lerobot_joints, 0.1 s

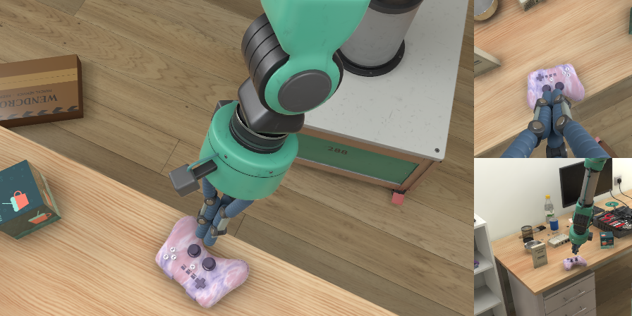R joints 13 9 67 82 48 -8 113, 691 -186 110, 42 -20 -89, 3 -97 23, 2. Torso joints 149. Camera 840 -97 794, -36 -11 -93, -28 96 -1
{"j1.pos": 13.3, "j2.pos": 9.2, "j3.pos": 66.7, "j4.pos": 82.3, "j5.pos": 47.7, "j6.pos": -7.7, "j7.pos": 113.4, "grip.pos": 1, "t1.pos": 148.6}

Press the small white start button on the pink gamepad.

{"j1.pos": 13.4, "j2.pos": 10.0, "j3.pos": 66.3, "j4.pos": 81.9, "j5.pos": 47.8, "j6.pos": -7.6, "j7.pos": 113.1, "grip.pos": 0, "t1.pos": 148.6}
